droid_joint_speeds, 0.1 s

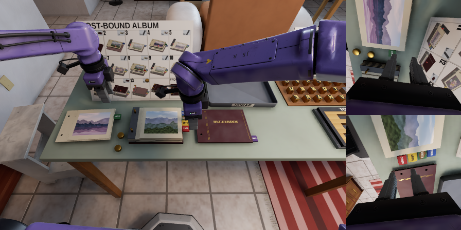R joints 133 10 50 101 107 78 -51, 448 -38 82, 1 -12 -99, 100 7 0, 35. L joints 139 40 34 97 -31 -82 -30, 525 271 102, 0 0 -100, 100 8 0, 33. Torso joints 658. Base. Head 4 53. Camera 124 6 545, 60 4 -80, 7 -100 0

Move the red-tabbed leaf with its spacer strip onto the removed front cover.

[-0.03, -0.04, 0.01, -0.02, 0.00, -0.01, 0.03, 0.63, 0.01, 0.01, 0.00, 0.01, -0.01, 0.00, 0.00, 0.65, 0.001, 0.000, 0.000, 0.00, 0.00, 0.00]
